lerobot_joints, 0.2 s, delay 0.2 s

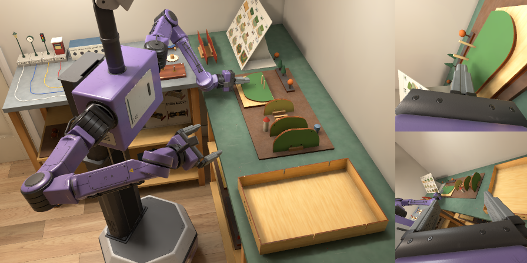R joints 137 85 58 115 138 59 -47, 479 -212 1225, 32 90 -31, 81 -42 -40, 94. L joints 76 111 53 130 -63 76 29, 379 546 924, 80 58 -18, -3 -26 -97, 0. Torso joints 771. Base. Camera 832 -1015 2053, -32 67 -67, 92 38 -6
{"right_j1.pos": 137.4, "right_j2.pos": 85.2, "right_j3.pos": 58.1, "right_j4.pos": 114.5, "right_j5.pos": 138.1, "right_j6.pos": 59.2, "right_j7.pos": -47.1, "right_grip.pos": 100, "left_j1.pos": 75.8, "left_j2.pos": 110.8, "left_j3.pos": 53.3, "left_j4.pos": 129.7, "left_j5.pos": -62.7, "left_j6.pos": 76.4, "left_j7.pos": 29.3, "left_grip.pos": 0, "t1.pos": 770.6, "forward.pos": 0.0, "left.pos": 0.0, "turn_left.pos": 0.0}

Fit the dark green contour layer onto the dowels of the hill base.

{"right_j1.pos": 137.4, "right_j2.pos": 85.2, "right_j3.pos": 58.1, "right_j4.pos": 114.5, "right_j5.pos": 138.1, "right_j6.pos": 59.2, "right_j7.pos": -47.1, "right_grip.pos": 100, "left_j1.pos": 82.6, "left_j2.pos": 110.7, "left_j3.pos": 66.4, "left_j4.pos": 127.0, "left_j5.pos": -26.5, "left_j6.pos": 65.1, "left_j7.pos": 27.5, "left_grip.pos": 0, "t1.pos": 770.6, "forward.pos": -0.2, "left.pos": 0.0, "turn_left.pos": 0.0}
